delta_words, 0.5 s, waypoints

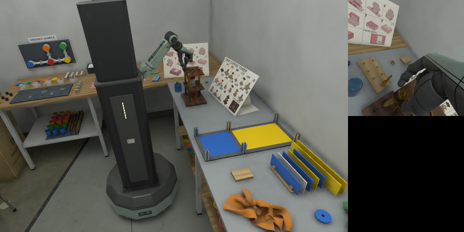R 35 624 1637, 0 100 0, 76 0 65, 12, tips 6 34 149, 36 76 151, 8 54 84, -14 51 75. Base. Camera 885, -4 54 84, 100 7 0

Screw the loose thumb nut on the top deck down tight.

R right 0 close 12t505512499i497487498m500500499r500500500 B500500500
